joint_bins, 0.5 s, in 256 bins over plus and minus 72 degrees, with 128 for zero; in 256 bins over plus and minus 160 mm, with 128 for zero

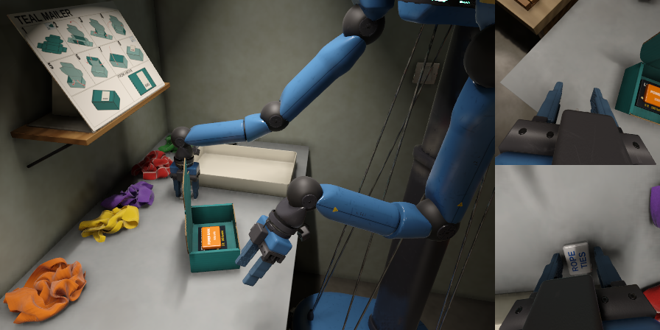R joints 19 34 47 0 -81 -83, 592 -395 833, 0 0 -100, 90 -44 0, 56. L joints -13 -3 114 -8 -77 13, 529 140 954, 57 0 -82, 0 -100 0, 50. Torso joints 756. Base. Camera 703 695 1548, -26 -83 -48, -96 29 1

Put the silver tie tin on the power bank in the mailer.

128 128 128 128 128 128 124 128 128 128 128 128 128 136 128 128 128 128
